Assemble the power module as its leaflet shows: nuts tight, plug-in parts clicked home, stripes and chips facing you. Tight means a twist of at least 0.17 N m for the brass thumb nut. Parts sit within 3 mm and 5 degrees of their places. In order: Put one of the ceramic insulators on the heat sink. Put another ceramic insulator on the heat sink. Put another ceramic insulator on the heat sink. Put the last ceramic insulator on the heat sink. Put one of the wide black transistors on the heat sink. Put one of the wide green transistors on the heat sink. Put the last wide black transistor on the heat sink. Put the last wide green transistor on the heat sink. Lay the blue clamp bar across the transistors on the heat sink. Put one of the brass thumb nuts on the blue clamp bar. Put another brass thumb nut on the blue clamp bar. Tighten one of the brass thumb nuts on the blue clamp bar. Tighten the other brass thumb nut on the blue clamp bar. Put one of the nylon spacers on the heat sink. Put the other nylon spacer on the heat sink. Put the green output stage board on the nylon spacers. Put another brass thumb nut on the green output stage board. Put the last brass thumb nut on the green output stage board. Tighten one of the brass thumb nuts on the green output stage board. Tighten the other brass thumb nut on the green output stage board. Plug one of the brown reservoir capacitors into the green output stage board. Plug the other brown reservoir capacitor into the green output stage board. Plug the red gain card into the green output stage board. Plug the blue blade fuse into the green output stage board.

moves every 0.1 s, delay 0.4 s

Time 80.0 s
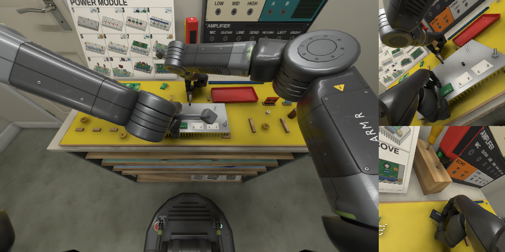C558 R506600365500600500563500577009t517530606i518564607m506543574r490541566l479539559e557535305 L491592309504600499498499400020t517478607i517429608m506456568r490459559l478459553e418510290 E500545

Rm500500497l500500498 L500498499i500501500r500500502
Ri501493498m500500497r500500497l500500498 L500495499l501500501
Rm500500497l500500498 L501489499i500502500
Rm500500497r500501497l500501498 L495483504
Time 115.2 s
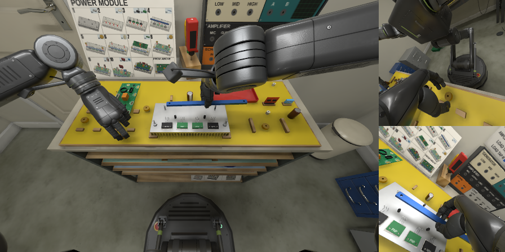C558 R513574320500600503498497600009t515534624i524558625m506558625r490543556l478542551e591508287 L443588303500600500430500571037t515479624i524427625m506426625r490460566l478461560e377546268 E500545

R501506499i499495498m499493497 Lt500497500i500501500m500501500
Lt500502500i500498500
hold
hold
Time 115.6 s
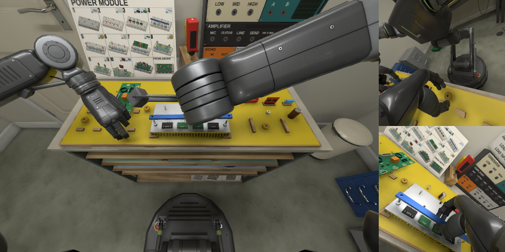C558 R502579311501600503499497600009t515534624i524558625m506558625r490543556l478542551e577506292 L444589303500600500430500571033t515477624i524430625m506428625r490460565l479461559e377546268 E500545

R501499499499500501500
R501500500499499501500
R502501500
R502502499
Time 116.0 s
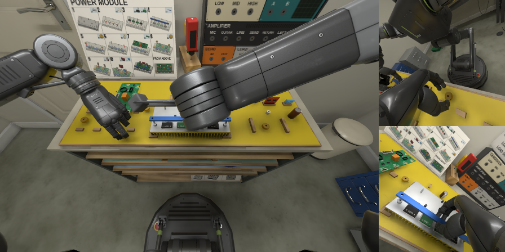C558 R502581310501600503500497600009t515534624i524558625m505558625r490543556l478542551e576507292 L444588303500600500430500571032t515476624i524429625m506429625r490460566l479461560e377546268 E500545

R501502499
R500501499
R501501499
R501501499
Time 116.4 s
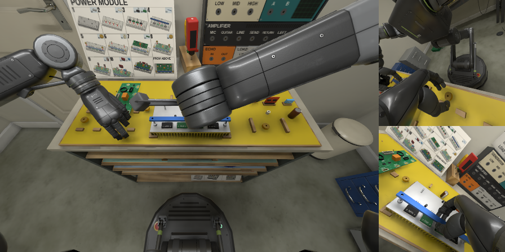C558 R502581311500600502499498600009t515534624i525558625m505558625r490543556l478542551e577507292 L444588303500600500430500571034t515477624i524429625m506429625r490460566l479461560e377546268 E500545

R501501499
hold
hold
hold
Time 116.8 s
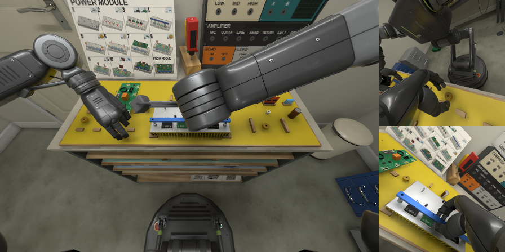C558 R502582310500600502499498600009t515534624i525558625m505558625r490543556l478542551e577508293 L444588303500600500430500571034t515477624i524429625m506429625r490460566l479461560e377546268 E500545

R501502499 L502505499
R501505499 L502510499
R501507499 L501513499e500501500
R501507499 L501512499
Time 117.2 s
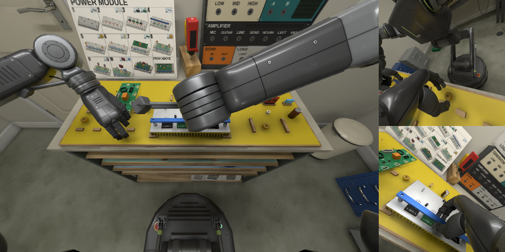C558 R502583310500600502499498600009t515534624i525558625m505558625r490543556l478542551e577508293 L444588303500600500430500571034t515477624i524429625m506429625r490460566l479461560e377546268 E500545

R501505499 L501509499
R501502499i498494498m500494498 L501505499
R501500499
hold
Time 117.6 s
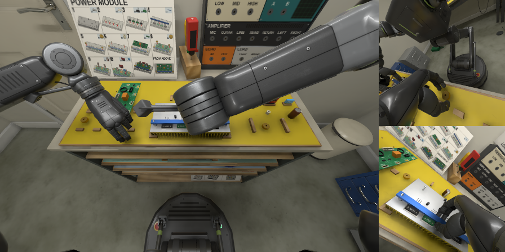C558 R502586310500600502499498600009t515534624i525558625m505558625r490543556l478542551e576510294 L444593303500600500430500571034t515477624i524429625m506429625r490460566l479461560e377547268 E500545

L501499499
hold
hold
hold
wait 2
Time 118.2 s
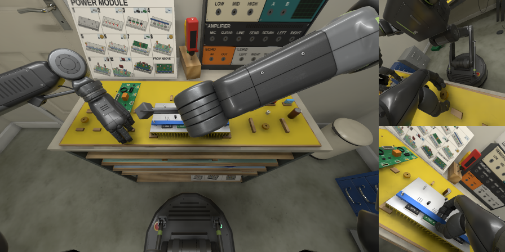C558 R502587311500600502499498600009t515534624i524558625m505558626r490543556l478542551e576511295 L444595303500600500430500571034t515477624i524429625m506429625r490460566l479461560e377548268 E500545

L502498499
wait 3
Rt500507498i500497499m500497498 Lt500495500i500505500m500504500
Rt500499500i500499500m500499500
Ri500501500m500501500 Li500505500m500504500
Rt500498500i500502500m500502500 Lt500496500i500505500m500504500
Rt500498500i500503500m500503500 Lt500496500i500505500m500504500
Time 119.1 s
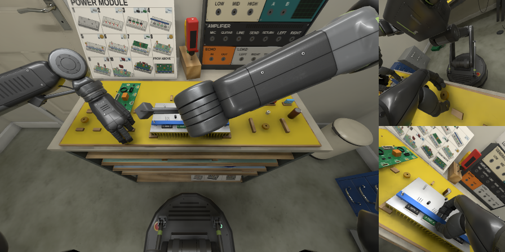C558 R502587311500600502499498600009t515534624i524558625m505558626r490543556l478542551e576511295 L444595303500600500430500571034t515477624i524429625m506429625r490460566l479461560e377548268 E500545

Rt500498500i500503500m500503500 Lt500496500i500505500m500504500
Rt500497500i500504500m500504500r500500501l500500501 Lt500501500i500501500m500504501
Rt500498500m500504500r500498504l500498504 Lt500499500i500501500m500500501
Ri500503500r500497505l500499503 Lt500493498i499504499m500501499l500500499
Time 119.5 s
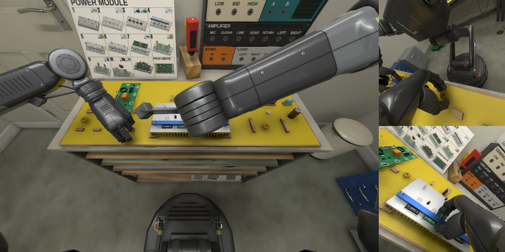C558 R502587311500600502499498600013t515532624i524560625m505559626r490543556l478542551e576511295 L444595303500600500430500571023t515472624i524435625m506433625r490460566l479461560e377548268 E500545

Rm501502500r500498506l501498505 Lt501487497i499506498m500503498r500500497l501500497
Rl501500503 Lt501491498i499504499m500503498
Rl500500503 Lt501491497i499505498m500504498r500500497l501499497
Rr500500502l500500502 Li499506498r500500497l501500497
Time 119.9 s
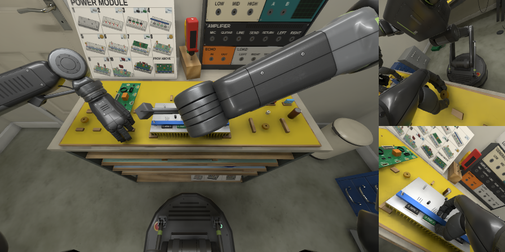C558 R502587311500600502499498600020t515529624i524564625m506564626r490542557l478541552e576511295 L444595303500600500430500571020t515472625i524437626m506437626r490460566l479461560e377548268 E500545

Rr500500502 Ll501500498
R500498499r500500502l500500501 Lt501490498r500500497l500500498
Rr500500502l500500501 Lr500500497l500500498
R501495499
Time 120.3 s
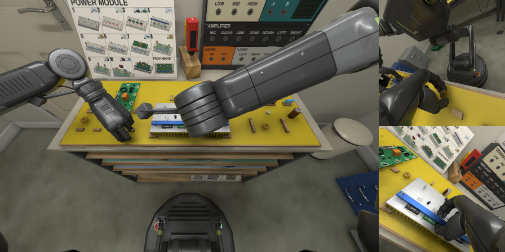C558 R502587311500600502499498600022t515529624i524565625m506566626r490540563l478540557e576511295 L444595303500600500430500571018t515470624i524438626m506436625r490460563l479461557e377548268 E500545

R501490499 Lr500499498l500499498
R504480500500497500500
R509468500500491500500l501499501
R519465501500481500500e546493478 L501497499r500499499l500499499
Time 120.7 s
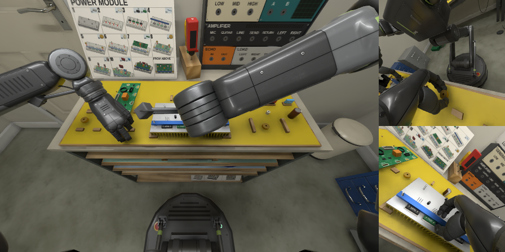C558 R502587310500600502499498600022t515528624i524565625m506566626r490540565l478540558e576510294 L444595303500600500430500571017t515470624i524438625m507437625r490460560l479461554e377548268 E500545

R529472501500470500500e564507473 L501493499
R535482502499463500500e571522470 L501488499
R536489503500462500500e565530469 L501483500r499499499l500499499
R535494503500462499500 L502477500500499501500
